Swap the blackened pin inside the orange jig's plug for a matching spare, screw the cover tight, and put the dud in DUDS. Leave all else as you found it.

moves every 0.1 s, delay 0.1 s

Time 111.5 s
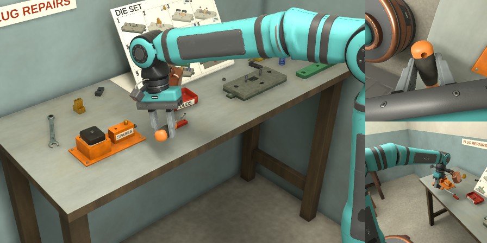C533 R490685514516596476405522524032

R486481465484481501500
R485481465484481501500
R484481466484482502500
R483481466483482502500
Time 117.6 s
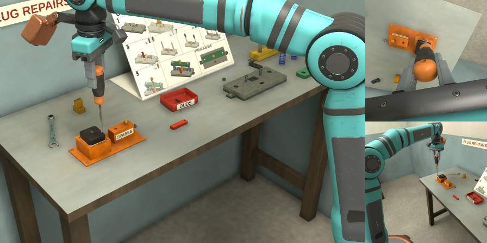C533 R451646514500600501483501401030

R501499500499436500500
R501499500500436501500
R502498499500436501500
R502498499500436500500
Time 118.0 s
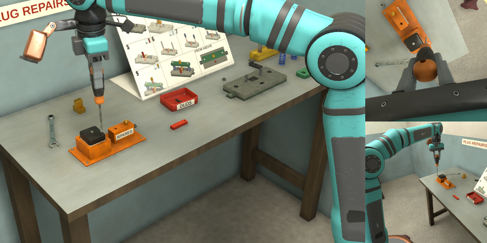C533 R451646514500600500554500416030

R502498499500436500500
R501499499500436500500
R502499499500439500500
R502498500500456500500
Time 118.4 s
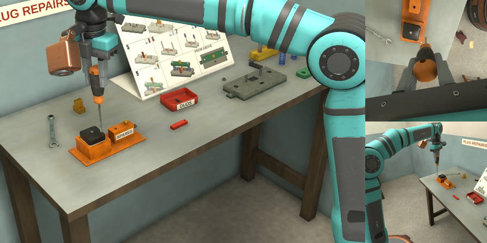C533 R451646514499600500596501473030

hold
hold
hold
hold
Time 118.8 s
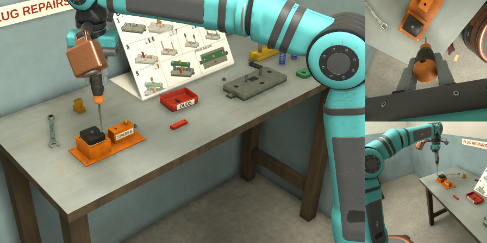C533 R451646514500600500600500494030

R501498499500500500500
hold
R500499501500498500500
R499499503500497500500
R495499508500493500500
R489498514500489500500
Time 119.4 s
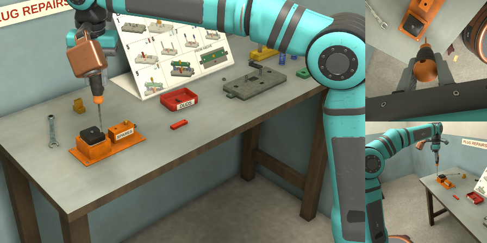C533 R450646514500600500600500496030

R485499519500485500500
R483499521500483500500
R485499519500485500500
R489498515501488500500
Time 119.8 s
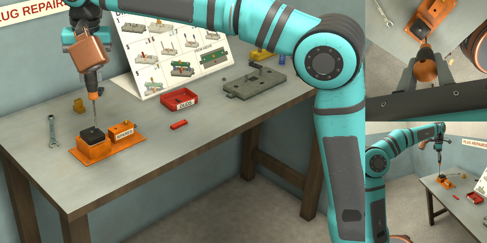C533 R445646520500600499599500512030

R493499509501493500500
hold
R500498501
hold
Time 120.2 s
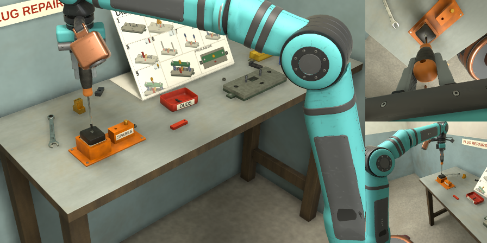C533 R442646523500600500598500521030

hold
hold
hold
R502499500
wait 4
R501501500
R501504500
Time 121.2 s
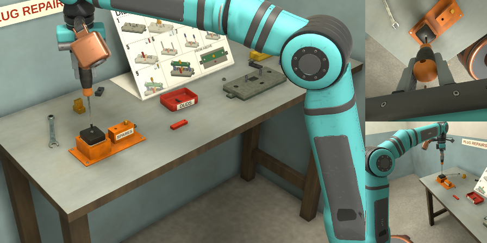C533 R442646524500600500598500521030

R501506500
R501506500
R501505500
R501505500500502500500
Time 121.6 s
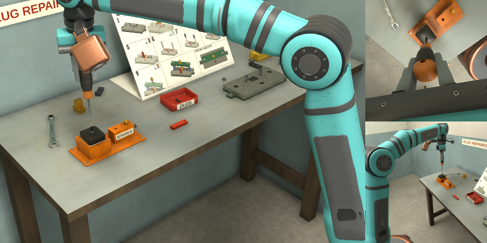C533 R442648524500600500598500521030

R501505500500513500500
R501505499500526500500
R501504499500537500500
R501504500499541500500
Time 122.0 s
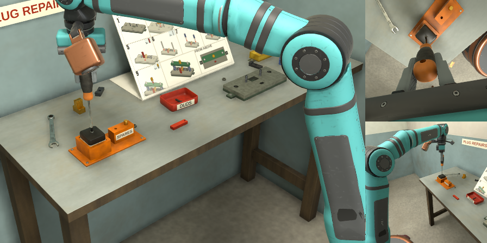C533 R442649524500600501600500498030

R501503500499543500500
R501503500499543500500
R501503499500543500500
R501503499500543500500
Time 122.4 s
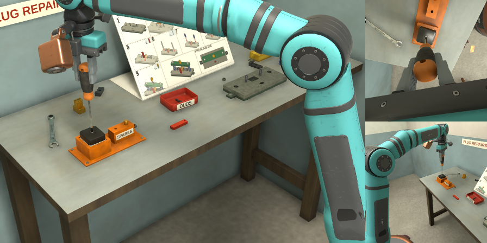C533 R442649524500600500587500451030

R501503500500543500500
R501503500499543500500
R501504500499543500500
R501503500500543500500
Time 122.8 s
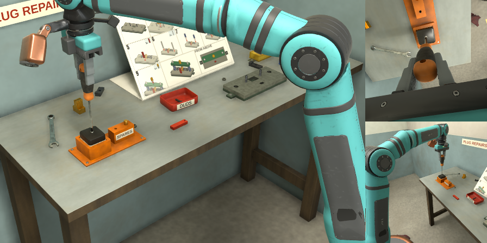C533 R442649524500600500554500416030

R501503500500543500500
R501503500500543500500
R501503500500543500500
R501503500500543500500
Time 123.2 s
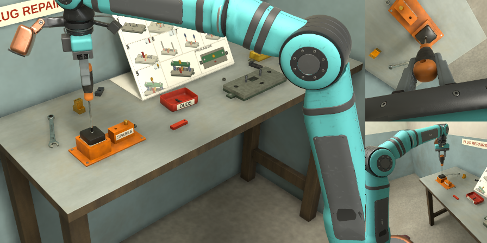C533 R442649524500600500509500400030

R501503500500543500500
R501503500500543500500
R501503500500544500500
R501503499501542500500
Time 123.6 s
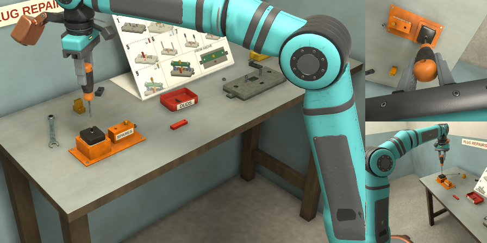C533 R442649524500600499462500408030

R501503499501535500500
R501503499501526500500
R501503500500519501500
R501503500500517501500
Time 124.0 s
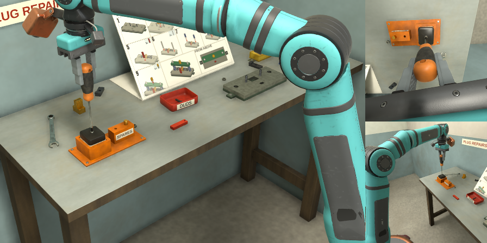C533 R442649524500600500434500425030

R501503500500516501500
R501503500500516500500
R501503500500516500500
R501503500500516500500
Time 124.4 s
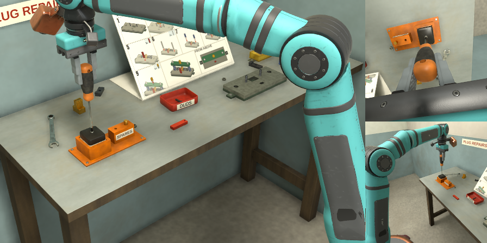C533 R442649524500600500422500437030

R501503500500516500500
R501503500500516500500
R501503500500516500500
R502503500500516500500
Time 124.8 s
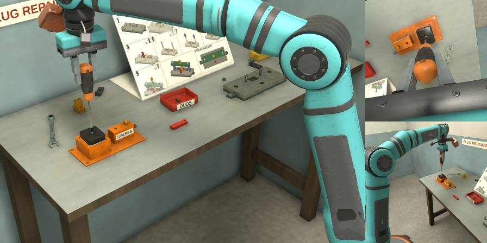C533 R442649524500600500413500451030

R502503500500516500500
R502503500500516500500
R501503500500516500500
R501503500500516500500
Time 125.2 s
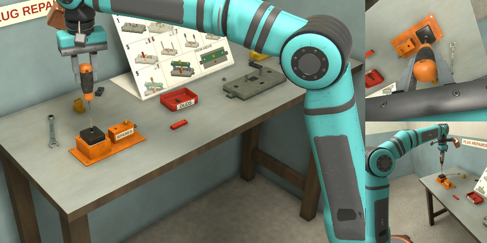C533 R442649524500600500406500465030

R501503500500516500500
R501503499501516500500
R501503499501516500500
R501503499501516500500
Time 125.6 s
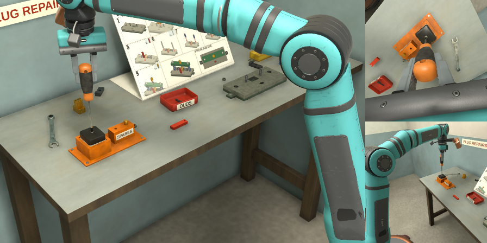C533 R442649524500600500402500480030

R501503500500517500500
R501503500500517500500
R501503500500517500500
R501504500500516500500
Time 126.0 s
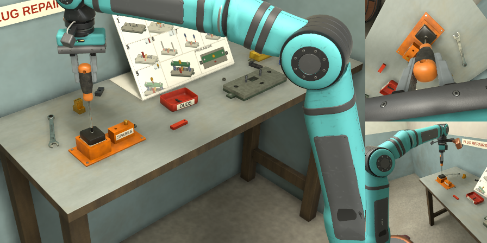C533 R442649524500600500400500497030

R501498500500496500500
hold
hold
R502498499
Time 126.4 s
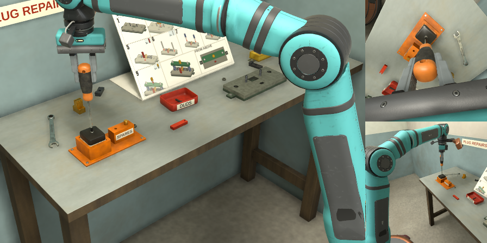C533 R442649524500600500400500494030

hold
R502498499500498500500
R502498500500494500500
R501498500500492500500
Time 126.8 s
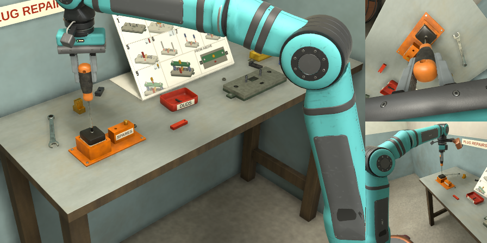C533 R442649524500600500400500491030

R501497500
R501495500
R502491499
R502489499
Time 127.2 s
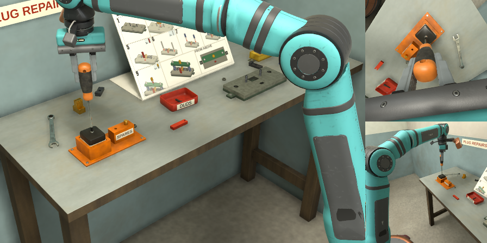C533 R442648524500600500401500486030

R502488499500500501500
R501490500
hold
hold
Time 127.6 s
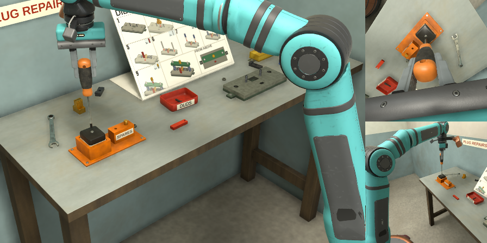C533 R442645524500600500401500486030

hold
R506497501502502499508
R512496503503504498500
R523495507506508496500
R532494512508512494500
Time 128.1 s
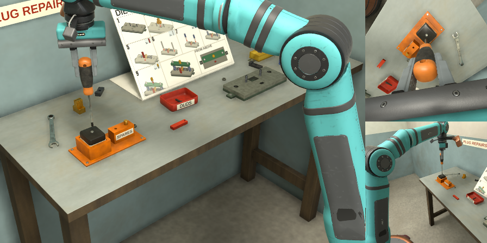C533 R444645525501600502401501489031

R541492515511515492500
R546491517512517491500
R549495517513518491500
R550500518514518492500
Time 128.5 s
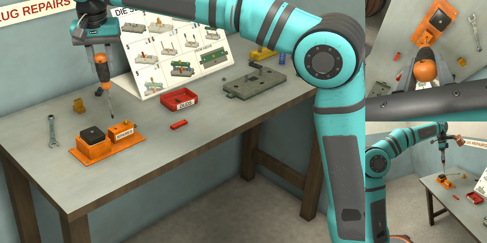C533 R457643530510599512401510506031

R551507519515518492500
R553514519515518493500
R554520519515518494500
R555525519516518495500
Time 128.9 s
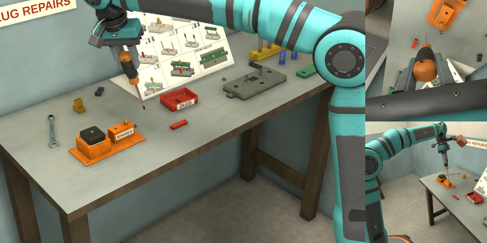C533 R473646536522594525405515529031

R555528519516518496500
R555530519517518496500
R555531519517517497500
R555530518518517497500
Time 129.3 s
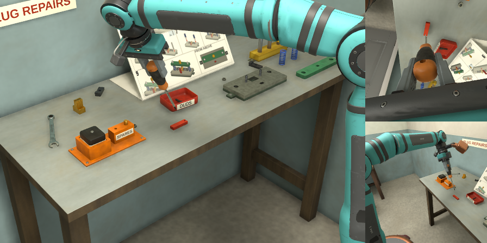C533 R491655542533588536414512550031

R553530517517516498500
R549530516516514498500
R536531512512510499500
R522531506507506500500
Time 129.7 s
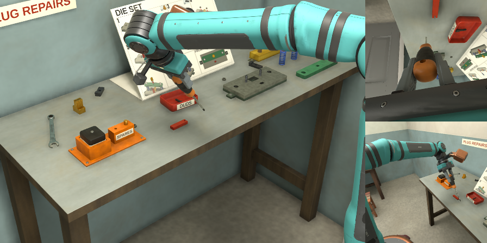C533 R508666548542579545425502566031

R506529498500503503500
R496527492494501506500
R488527486489500511500
R484530482485500515508
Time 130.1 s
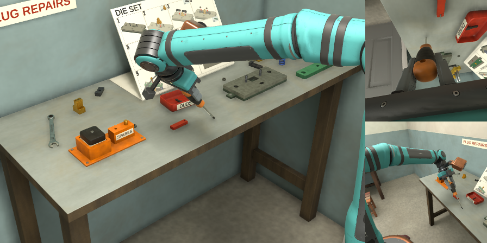C533 R510675548541580544427500569032

R484533482482500517500
R485534483481500518500
R486535484481500518500
R487536486481500518500
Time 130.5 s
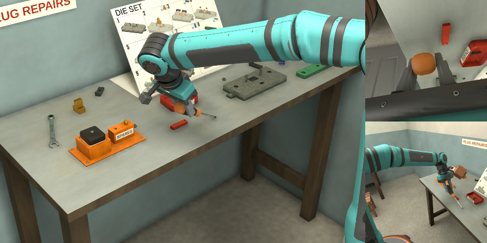C533 R504687542526593528427500569032

R490535489482500517500
R492532491484500516500
R495527493486500514500
R497520495489500511500
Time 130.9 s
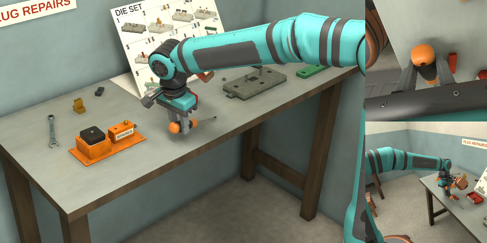C533 R501699539508599508427500569032

R499512497493500507500
hold
R500501499499500502500
hold
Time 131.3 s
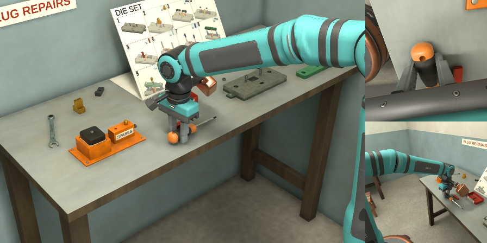C533 R500703538500600501427500569031

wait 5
R500500499
hold
hold
R500500499499500500513
hold
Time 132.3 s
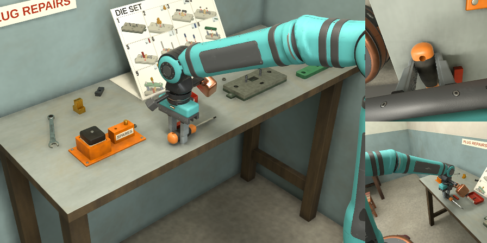C533 R500703538500600501427499569033

hold
hold
R501495500
R501489500
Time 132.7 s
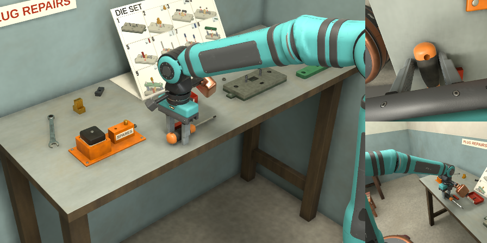C533 R500703537500600500427500569044

R501479499
R502469498
R506460494
R512453488
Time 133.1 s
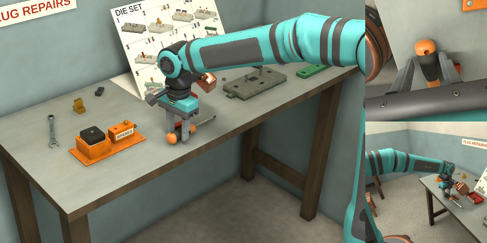C533 R500697537500600500427500569044

R517450481
R520451477
R519458478
R515468483
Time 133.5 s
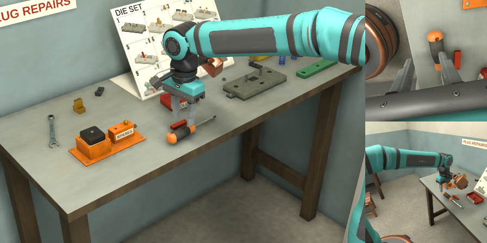C533 R505681531500600500427500569044

R510480490500500500500
hold
R503496498
hold
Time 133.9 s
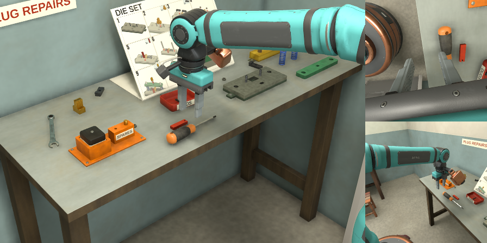C533 R508675528500600500427500569044

hold
hold
hold
hold
